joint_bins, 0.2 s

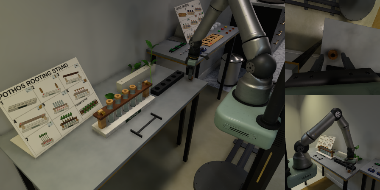R joints 36 41 10 116 -16 25 -28, 441 -213 816, 0 0 -100, -24 97 0, 54. Torso joints 538. Camera -62 992 1523, 49 -66 -57, -80 -60 0

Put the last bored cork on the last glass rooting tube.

126 133 126 127 127 124 129 125 128
